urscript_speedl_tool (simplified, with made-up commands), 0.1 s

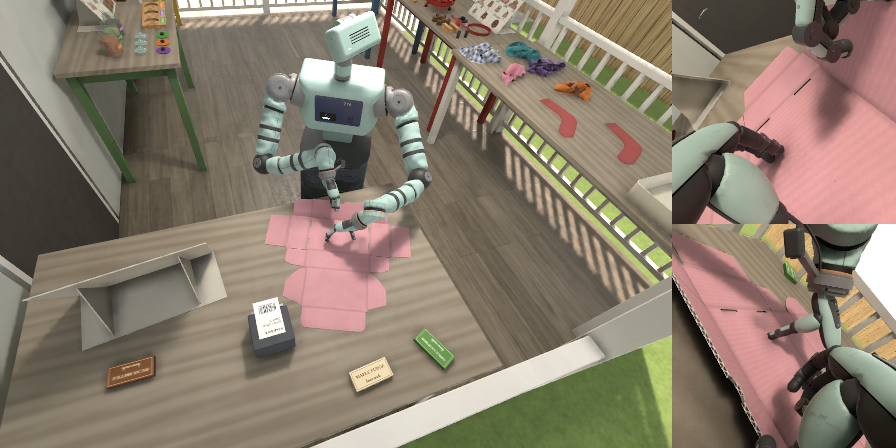R 64 993 854, 4 99 -11, 28 -12 -95, 30, tips 14 9 91, 13 67 92, 5 37 63. L 95 1026 723, -1 100 -1, 100 1 8, 81, tips 13 11 103, 18 -89 104, 3 -91 105. Base. Camera 1839, 6 79 61, 100 -7 0

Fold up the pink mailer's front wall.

right: speedl(in_tool([0.011, -0.025, -0.036, -0.09, -0.02, -0.09]), a=5)
right: rq_move(173)
right: set_thumb([-0.004, 0.015, -0.007])
right: set_index([0.000, 0.000, 0.000])
right: set_middle([0.000, 0.000, 0.000])
left: speedl(in_tool([-0.003, 0.000, 0.003, 0.00, 0.00, 0.00]), a=5)
left: rq_move(0)
left: set_thumb([0.000, 0.000, 0.000])
left: set_index([0.000, 0.000, 0.000])
left: set_middle([0.000, 0.000, 0.000])
set_base([0.000, 0.000, 0.00])
